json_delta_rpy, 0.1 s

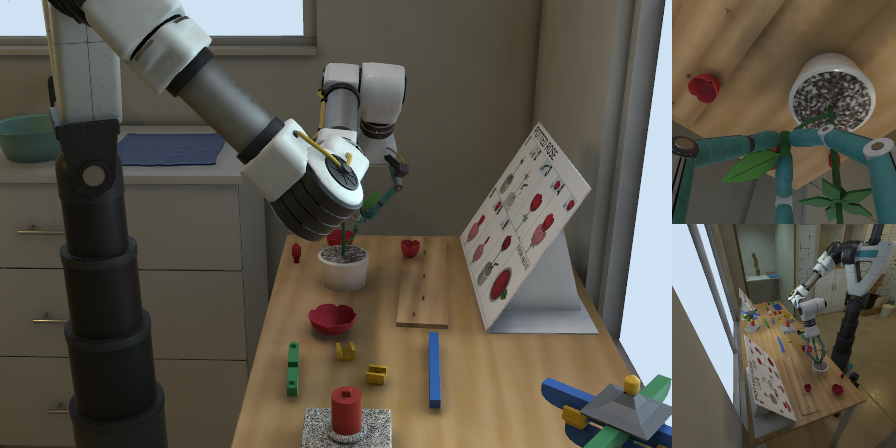R 499 53 135, 5 39 -92, -96 28 6, 9, tips 0 -10 199, 10 6 199, -9 6 199. Base. Camera -97 -1296 699, 35 86 -37, 93 -37 -1

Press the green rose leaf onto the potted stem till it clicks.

{"arm": {"position": {"x": -1.1, "y": 0.4, "z": 0.1}, "grip": 0.00}}
